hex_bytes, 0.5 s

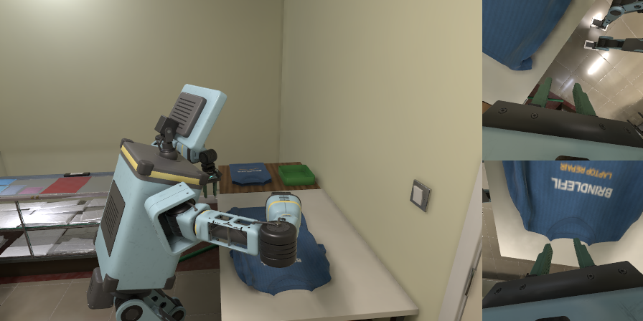R 136 721 972, 0 100 0, 88 0 48, 42. L -173 716 1446, 1 100 -4, -87 -1 -49, 42. Base. Camera 875, 0 34 94, 100 1 0

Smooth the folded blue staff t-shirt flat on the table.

89A6D07FC8218017A99815ED7CD81B8207B47B5982800800800
